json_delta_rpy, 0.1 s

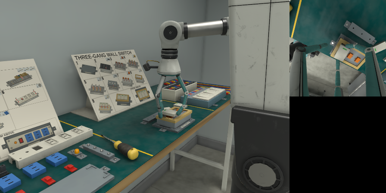R 390 -359 68, 0 0 -100, 1 -100 0, 69, tips 0 -47 199, 33 19 200, -33 20 200. Base. Camera -28 354 359, 57 -77 -27, -80 -59 1

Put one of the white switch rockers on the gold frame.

{"arm": {"position": {"x": 0.6, "y": -1.2, "z": -0.7}, "rotation": {"roll": 0.0, "pitch": 0.0, "yaw": -1.0}, "grip": 0.31}}
